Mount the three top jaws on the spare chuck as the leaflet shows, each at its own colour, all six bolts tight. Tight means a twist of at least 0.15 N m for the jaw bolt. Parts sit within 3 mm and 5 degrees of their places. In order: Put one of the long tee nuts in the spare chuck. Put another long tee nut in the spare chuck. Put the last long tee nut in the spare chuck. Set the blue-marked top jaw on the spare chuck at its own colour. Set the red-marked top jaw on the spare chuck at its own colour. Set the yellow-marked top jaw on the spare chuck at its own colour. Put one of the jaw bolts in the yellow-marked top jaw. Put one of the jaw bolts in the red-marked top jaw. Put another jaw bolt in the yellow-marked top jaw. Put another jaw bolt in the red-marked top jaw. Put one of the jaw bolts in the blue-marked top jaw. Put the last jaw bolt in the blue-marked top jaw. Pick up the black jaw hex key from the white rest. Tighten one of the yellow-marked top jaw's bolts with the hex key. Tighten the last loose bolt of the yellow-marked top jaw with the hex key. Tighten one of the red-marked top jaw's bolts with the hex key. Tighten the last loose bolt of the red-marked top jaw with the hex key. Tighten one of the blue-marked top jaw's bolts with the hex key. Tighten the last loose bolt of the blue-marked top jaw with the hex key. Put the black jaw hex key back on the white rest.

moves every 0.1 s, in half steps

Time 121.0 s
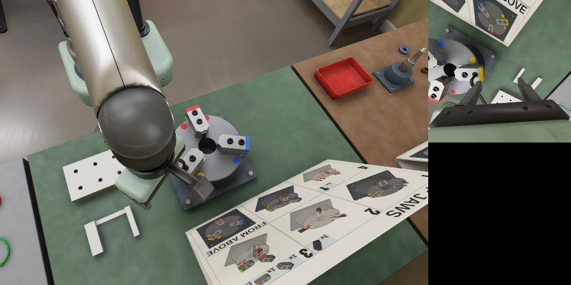C563 R485620286501600500452501413080e448534365

R530500557498494501500
R553500541498494501500
R564500509501494502500
R564500479503494500500
R547502453502494499500
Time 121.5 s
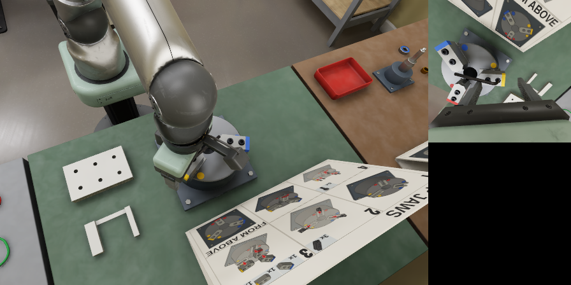C563 R498620293500600500456500410080e452535366

R521502437499494498500
R488500437500496500500
R462500449500494500500
R444500475499494498500
R435502503499496498500
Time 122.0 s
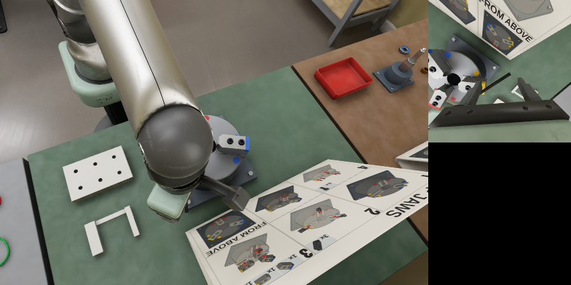C563 R494620279500600500461500408080e454539357

R448500534500494500500
R469500555498494501500
R502500563498494501500
R531500559501494502500
R555500537501494502500
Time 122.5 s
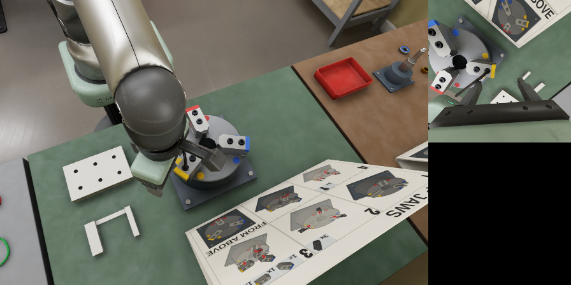C563 R489620293500600500466500406080e447533368

R564500509500494500500
R562500476502494499500e543522471
R548500454
R528502457500496500500
R508500477
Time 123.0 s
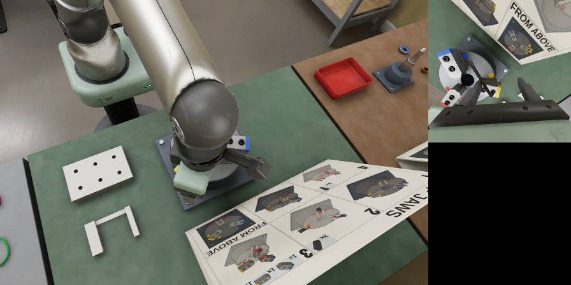C563 R503620288500600500470500405080e456538361

R499498526501498504500
R499498566503500508500
R501498554
R499500518
hold
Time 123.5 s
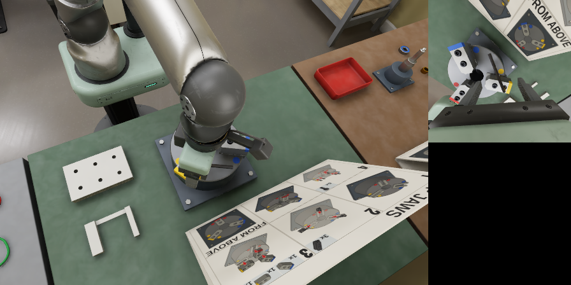C563 R503620296496600502471500404080e454536366

R500498500500500500460
R500500500500500500460
R500500500500500500460
R500500500500500500481
hold
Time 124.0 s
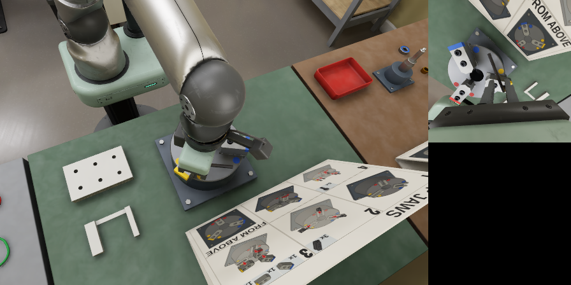C563 R503620296496600501471500404022e454536366

hold
hold
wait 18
R500500500500494500500
R496498498500470500500
R494498495500450500478
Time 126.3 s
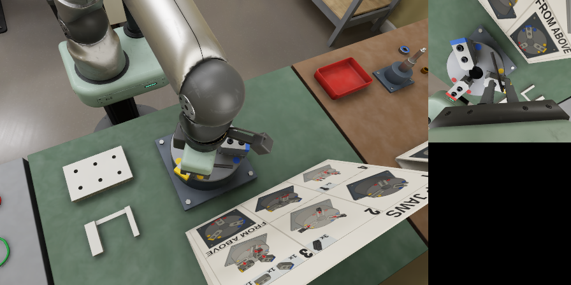C563 R502620296496600501486500401019e454536365

R495498496500462500500
hold
hold
hold
R501500502
R502502503
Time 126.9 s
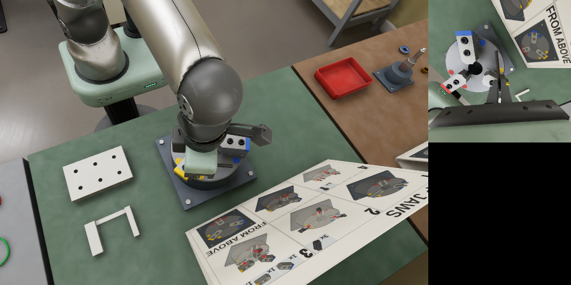C563 R502620295496600500498500400005e453535365

R505502506
R506502508
R507502510
R506502508
R505502506
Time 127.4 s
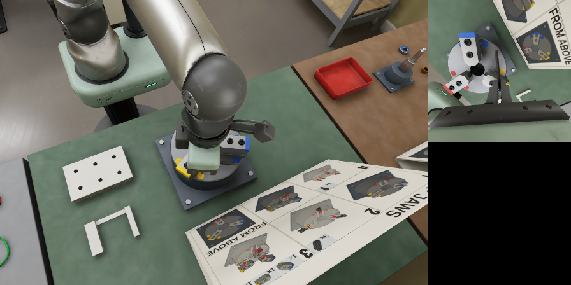C563 R503620297496600500498500400005e453535366

R504502505
R504502505
hold
R500502500
hold
R499502498
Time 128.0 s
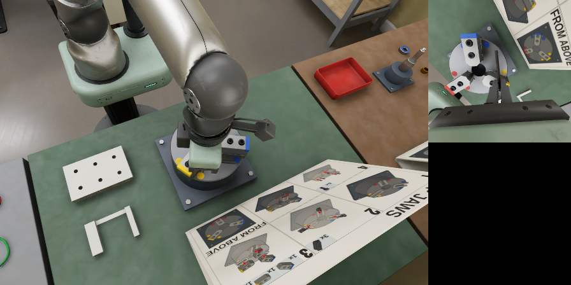C563 R504620297496600500498500400005e453535366

hold
hold
R499502496500518500500
R498502491500538500500
R496502488500558500500
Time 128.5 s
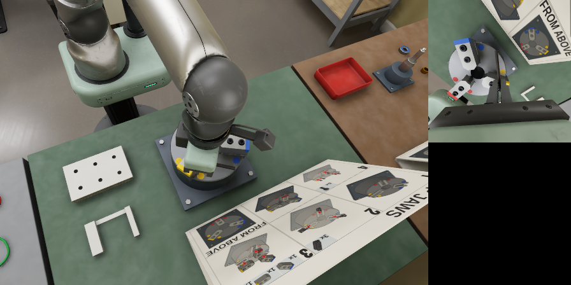C563 R503620296496600501478501402005e454535366

R493502488500570500500
R493502488500572500500
R493502490500566500500
R492502493500552500500
R494502495500538500500
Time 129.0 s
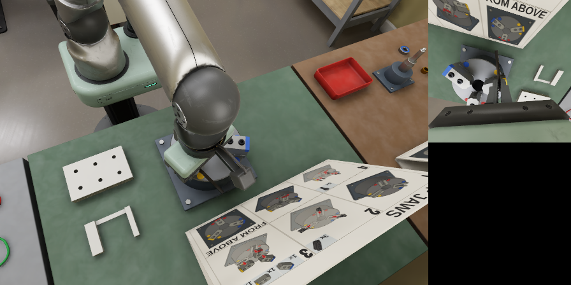C563 R502620294498600503431501428005e456536365

R496502498501520502500
hold
hold
R497502500500518500500
R493502498500536500500
